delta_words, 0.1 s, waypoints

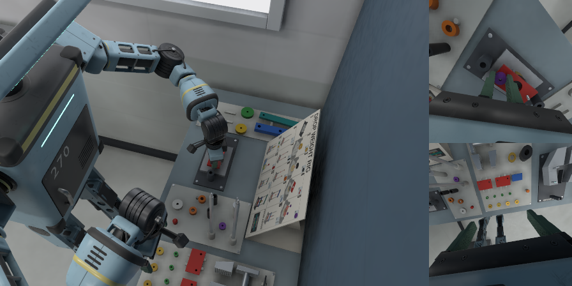R -143 870 307, 0 100 0, -22 0 -98, 110. L 3 1124 718, -1 100 0, -19 0 98, 23. Base. Camera 1182, 0 81 58, 100 -1 0

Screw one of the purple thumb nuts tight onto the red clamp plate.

R right 0 L right 0 cw 2 close 10 B500500500
